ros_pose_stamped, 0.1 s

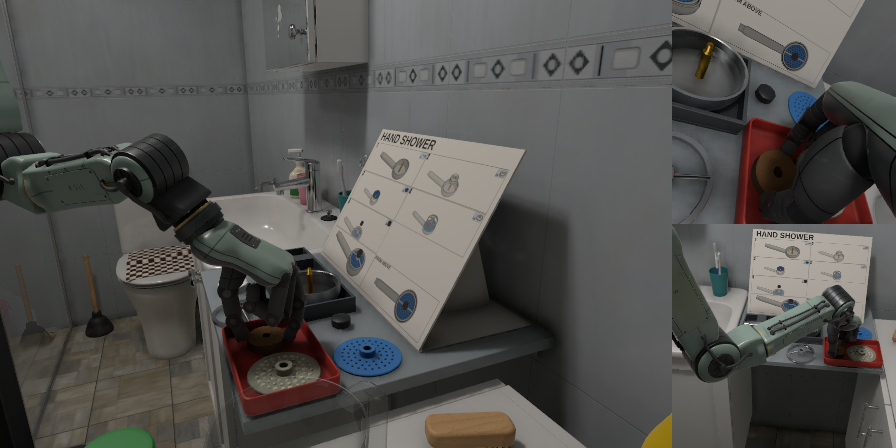R 631 -124 28, 0 0 -100, 99 13 0, 30, tips 19 23 149, 20 90 150, 8 54 76, -13 52 67. Base. Camera 826 -662 342, -16 95 -28, 99 16 -2
pose: {position: {x: 0.6307, y: -0.1238, z: 0.0282}, orientation: {x: -0.660, y: -0.751, z: 0.002, w: 0.001}}
gripper: {position: 0.0298}
thumb: {thumb_x: 0.0193, thumb_y: 0.0230, thumb_z: 0.1486}
index: {index_x: 0.0199, index_y: 0.0898, index_z: 0.1499}
middle: {middle_x: 0.0082, middle_y: 0.0539, middle_z: 0.0756}
ring: {ring_x: -0.0133, ring_y: 0.0517, ring_z: 0.0675}
base: {forward: 0.0000, left: 0.0000, turn_left: 0.000}

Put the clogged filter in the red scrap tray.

pose: {position: {x: 0.6307, y: -0.1238, z: 0.0288}, orientation: {x: -0.660, y: -0.751, z: 0.002, w: 0.001}}
gripper: {position: 0.0324}
thumb: {thumb_x: 0.0192, thumb_y: 0.0217, thumb_z: 0.1486}
index: {index_x: 0.0197, index_y: 0.0911, index_z: 0.1499}
middle: {middle_x: 0.0082, middle_y: 0.0543, middle_z: 0.0761}
ring: {ring_x: -0.0133, ring_y: 0.0518, ring_z: 0.0675}
